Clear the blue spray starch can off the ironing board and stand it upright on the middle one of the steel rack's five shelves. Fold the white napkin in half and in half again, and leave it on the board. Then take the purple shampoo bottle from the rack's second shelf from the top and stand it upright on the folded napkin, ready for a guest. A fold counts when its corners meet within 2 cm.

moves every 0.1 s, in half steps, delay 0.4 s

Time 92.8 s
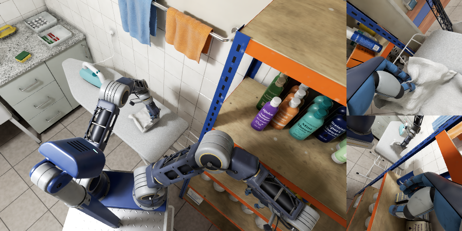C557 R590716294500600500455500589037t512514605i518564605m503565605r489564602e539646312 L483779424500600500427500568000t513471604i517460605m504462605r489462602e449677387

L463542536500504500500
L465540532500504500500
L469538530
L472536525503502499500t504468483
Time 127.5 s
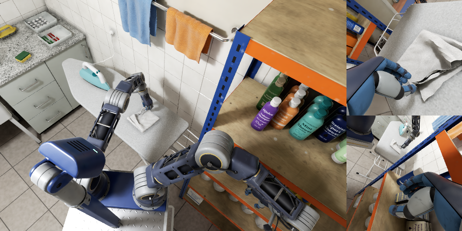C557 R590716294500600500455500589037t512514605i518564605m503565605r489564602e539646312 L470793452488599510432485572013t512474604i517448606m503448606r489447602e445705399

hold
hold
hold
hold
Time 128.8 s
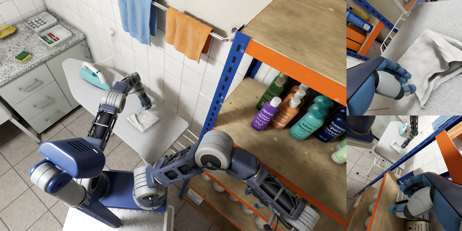C557 R590716294500600500455500589037t512514605i518564605m503565605r489564602e539646312 L467796454499600500422499563013t512474604i517448606m503448606r489447602e437712401

L496526500498496496500
L499526497
L499522497
L504512493
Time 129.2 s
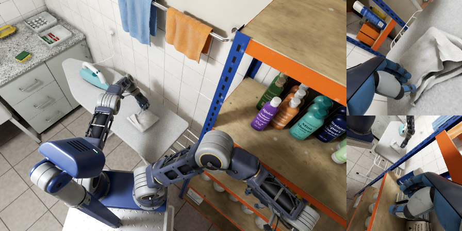C557 R590716294500600500455500589037t512514605i518564605m503565605r489564602e539646312 L465800455510599494416511553013t512474604i517448606m503448606r489447602e431720403

L508502488
L510502485e516484498
L510500485
L506490490
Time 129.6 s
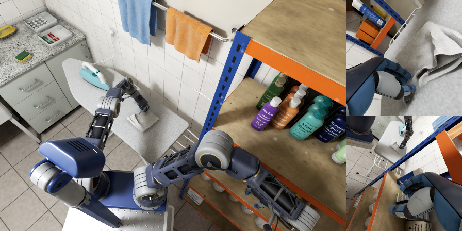C557 R590716294500600500455500589037t512514605i518564605m503565605r489564602e539646312 L465804455511599494416512552013t512474604i517448606m503448606r489447602e431724403

L503478495502502501500
L503474495504506505500
L506476494508512510500
L508478495511518516500
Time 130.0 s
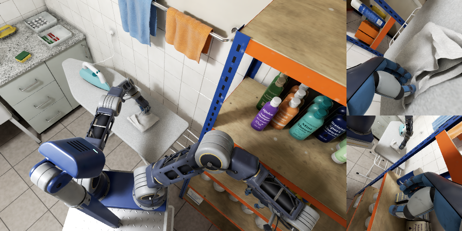C557 R590716294500600500455500589037t512514605i518564605m503565605r489564602e539646312 L467804452510599494416512552013t512474604i517448606m503448606r489447602e433720402

L510478495513522520500
L510480495516522520500
L509482494514522519500
L506486494510516514500
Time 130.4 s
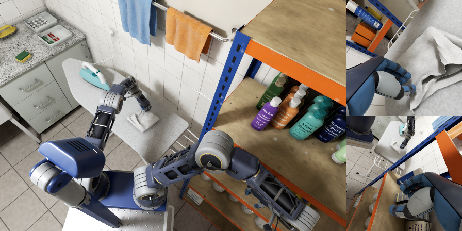C557 R590716294500600500455500589037t512514605i518564605m503565605r489564602e539646312 L468799452503600498420503560013t512474604i517448606m503448606r489447602e438713401

L503490495506510509500
L501494498504506505500
hold
hold
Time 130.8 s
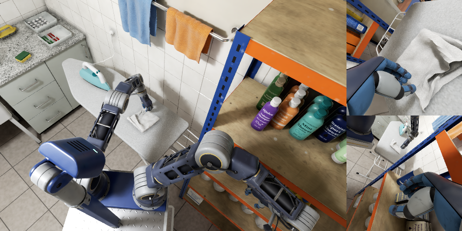C557 R590716294500600500455500589037t512514605i518564605m503565605r489564602e539646312 L470796451490599509431487571013t512474604i517448606m503448606r489447602e445707399

hold
L496500500498494496500
L491504503494488494500
L486508507492482490500
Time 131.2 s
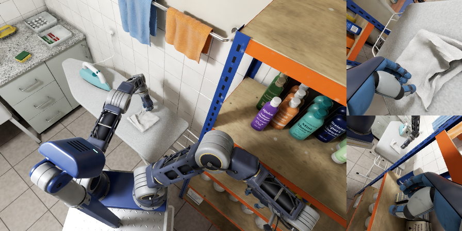C557 R590716294500600500455500589037t512514605i518564605m503565605r489564602e539646312 L470795452488599511433484572013t512474604i517448606m503448606r489447602e446706398

L484510511493476486500
L482512510493474486500
L484512511491476487500
L488518507494484491500
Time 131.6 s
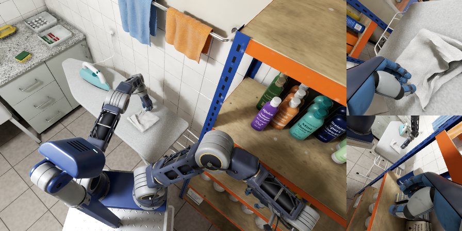C557 R590716294500600500455500589037t512514605i518564605m503565605r489564602e539646312 L469796453492599506427490567013t512474604i517448606m503448606r489447602e443709400

L492524502497492493500
L497526498
L499524497
L498514492
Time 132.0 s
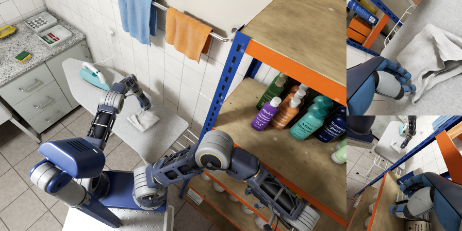C557 R590716294500600500455500589037t512514605i518564605m503565605r489564602e539646312 L466800455500600500416500554013t512474604i517448606m503448606r489447602e436714402

L498504484
L496502481
L496500481m500499500
L497490486
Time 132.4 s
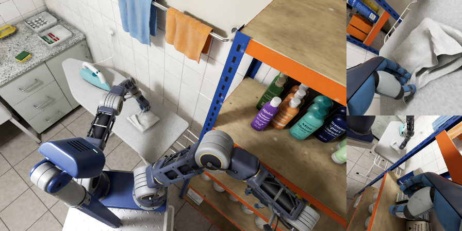C557 R590716294500600500455500589037t512514605i518564605m503565605r489564602e539646312 L466804454502600499415502553013t512474604i517448605m503448605r489447602e435717402

L500480493t502500500
L502474497502504504500t501500500
L507474497503510507500
L510476495505518510500
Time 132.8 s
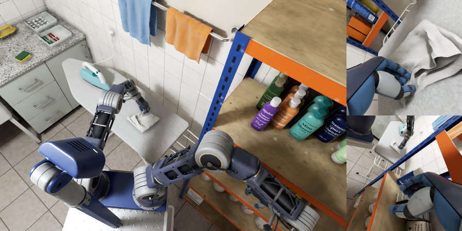C557 R590716294500600500455500589037t512514605i518564605m503565605r489564602e539646312 L465804451502600499415502553013t512474604i517448605m503448605r489447602e435713402

L512478496509524513500
L515480495510524514500
L512482496509520513500
L509484497506516509500
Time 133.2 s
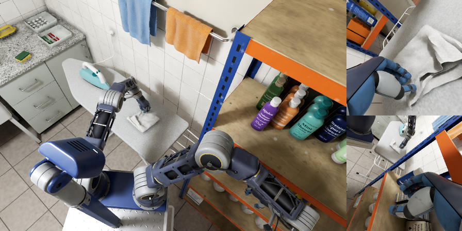C557 R590716294500600500455500589037t512514605i518564605m503565605r489564602e539646312 L467799451497600502420497559013t513474604i517448606m503448605r489447602e438708401

L505490496504512505500e520496494
L502494497
hold
hold
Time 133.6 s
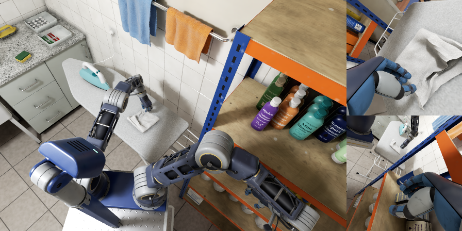C557 R590716294500600500455500589037t512514605i518564605m503565605r489564602e539646312 L469796451489599509430486571013t513474604i517448606m503448605r489447602e444705399

L499502494504500505500
L498508492510500511500
L495514490512500515500
L493520488514500516500
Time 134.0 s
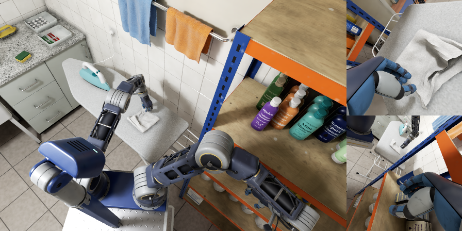C557 R590716294500600500455500589037t512514605i518564605m503565605r489564602e539646312 L469795451489599510432485572013t513474604i517448606m503448605r489447602e446705398

L495526492510500511500
L497526498506500506500
L494520506
L494508510
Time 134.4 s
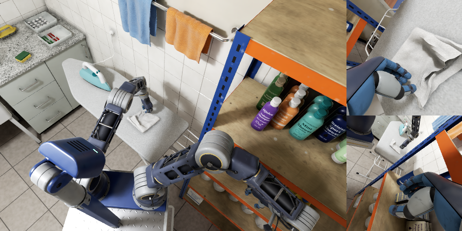C557 R590716294500600500455500589037t512514605i518564605m503565605r489564602e539646312 L468798449479596518435473571013t513474604i517448606m503448605r489447602e451701396

L493502515
L495496516
L496484509
L502470501498500496500
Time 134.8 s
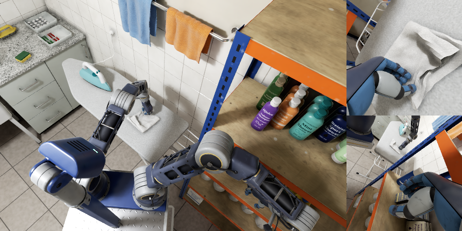C557 R590716294500600500455500589037t512514605i518564605m503565605r489564602e539646312 L467803450476595520435469570013t513474604i517448606m503448605r489447602e451704396

L509462497492500490500
L515462495486500484500
L515468495488500485500
L512476496490500489500
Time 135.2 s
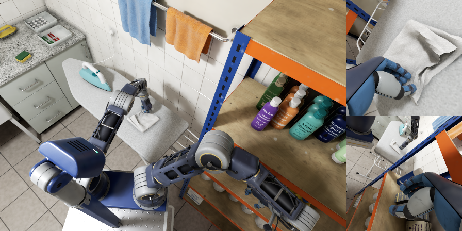C557 R590716294500600500455500589037t512514605i518564605m503565605r489564602e539646312 L467800453477595519435470570013t513474604i517448606m503448605r489447602e450705397

L507486497494500494500
hold
hold
hold
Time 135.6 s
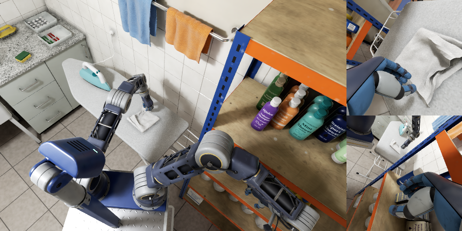C557 R590716294500600500455500589037t512514605i518564605m503565605r489564602e539646312 L471793452487598511433483572013t513474604i517448606m503448605r489447602e447705398

L496480495
L497456491500498500500i500499500
L502430482497496498500
L513414473492492497500t500502500i500498500m500498500r500498500e507432478
L530408465488484497500i500498500e513434475
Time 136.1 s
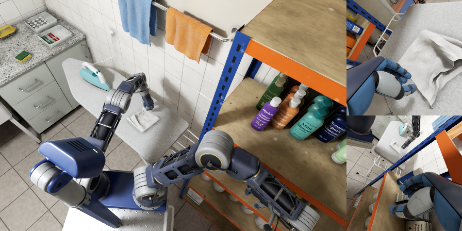C557 R590716294500600500455500589037t512514605i518564605m503565605r489564602e539646312 L471793452488599510433484572013t513474604i517448606m503448605r489447602e446704398

L549412458483478496500t500504500i500497500m500496500r500496500
L556416453479474496500
L559416452477474495500t500504500i500496500m500496500r500496500
L559418452477472495500
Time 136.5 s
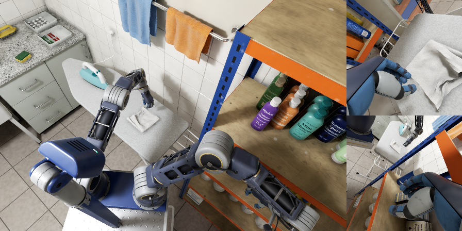C557 R590716294500600500455500589037t512514605i518564605m503565605r489564602e539645312 L473777447489599506429488569015t513475604i517447606m503447605r489446602e448690394

L559418452477472495500t500503500i500496500m500497500r500497500
L559418452477472495500
L556418453477472495500t500504500i500497500m500497500r500497500e509458468
L556420453475470494500e510458466
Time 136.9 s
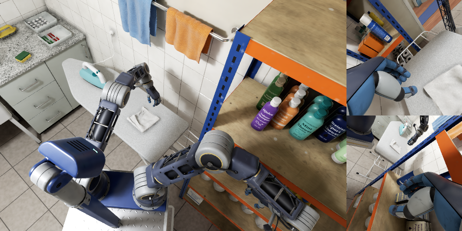C557 R590716294500600500455500589037t512514605i518564605m503565605r489564602e539645312 L486759437492599489417500556023t513479604i517443606m503442605r489442602e449679388

L556420453475470494500t500504500i500497500m500496500r500496500
L556420453475470494500
L556420453474470495500t500504500i500496500m500497500r500497500
L556420453477470495500m500498500r500498500
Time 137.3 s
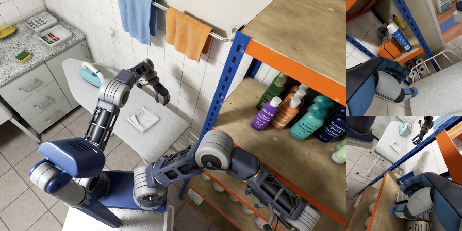C557 R590716294500600500455500589037t512514605i518564605m503565605r489564602e539646312 L499742427500596471407511535030t513482604i518439606m503439605r489439602e451669381

L555422452477470495500t500504500i500497500m500497500r500497500
L555422452475470494500i500498500
L555422452475472494500t500503500i500497500m500496500r500496500
L555420452477472495500
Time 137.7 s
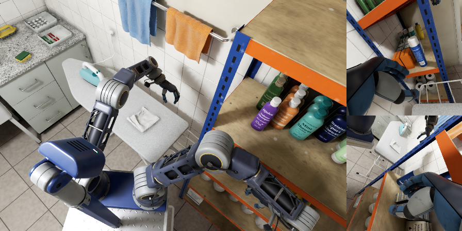C557 R590716294500600500455500589037t512514605i518564605m503565605r489564602e539646312 L512724416512588455402519510038t512486604i518435606m503435605r489435602e451659372

L556420450477470495500t500503500i500496500m500497500r500496500
L556420450475470494500m500498500
L556420450475472494500t500504500i500496500m500497500r500497500
L557420451477472495500m500497500e501472446
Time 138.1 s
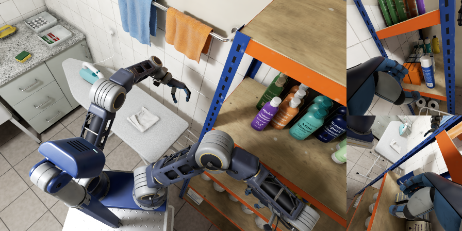C557 R590716294500600500455500589037t512514605i518564605m503565605r489564602e539646312 L525707406527578444404522485044t512489604i518432606m503432605r489431602e450650362

L557420451477474495500t500504500i500496500m500496500r500496500
L560418455477476495500
L562418459476478497500t500505500i500496500m500495500r500495500
L563418465476484497500
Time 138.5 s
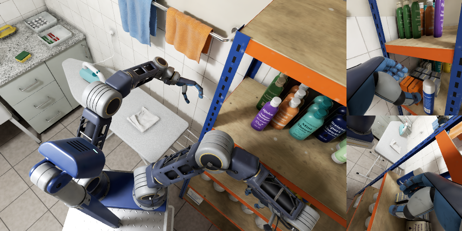C557 R590716294500600500455500589037t512514605i518564605m503565605r489564602e539646312 L538690395543566439411521461052t512493604i518428606m503429605r489428602e449643351

L566418471474488495500t500506500i500495500m500495500r500495500
L570420488473496494500i500496500m500496500
L573424502471504493500t501505500i500495500m500495500r500495500
L567444507474510495500t501505500i500495500m500495500r500495500
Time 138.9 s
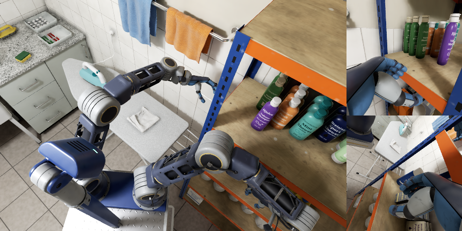C557 R590716294500600500455500589037t512514605i518564605m503565605r489564602e539646312 L552672386555554436419514443061t512497604i518424606m503424605r489423602e451641344

L556460505479512496500
L551466502480512494500t500502500
L554482475486510496500m500499500
L557500444492506497500
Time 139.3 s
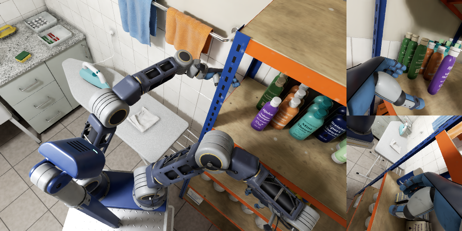C557 R590716294500600500455500589037t512514605i518564605m503565605r489564602e539646312 L568655385557538427420505440073t513503604i518418606m503418605r489417602e462649351

L546506437
L527508453498500499500
L512504474
hold
